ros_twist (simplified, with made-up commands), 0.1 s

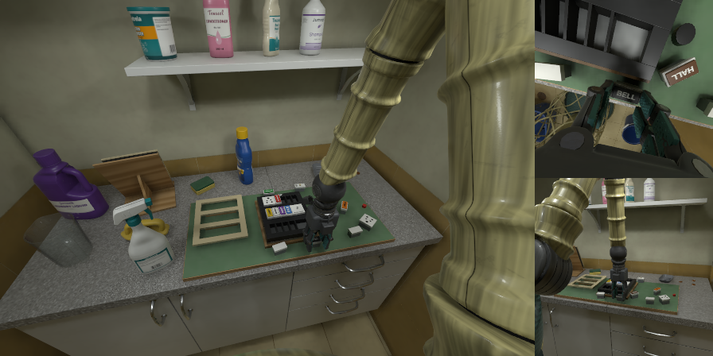R 507 -292 61, -1 1 -100, -8 -100 -1, 44. Base. Head -15 38. Camera 133 -24 659, 76 -21 -61, -27 -96 0

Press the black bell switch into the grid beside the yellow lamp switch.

twist: {linear: {x: 0.000, y: 0.000, z: 0.000}, angular: {x: 0.00, y: 0.00, z: 0.00}}
gripper: {position: 0.034}
cmd_vel: {linear: {x: 0.000, y: 0.000}, angular: {z: 0.00}}
head: {pan: 0.00, tilt: 0.00}
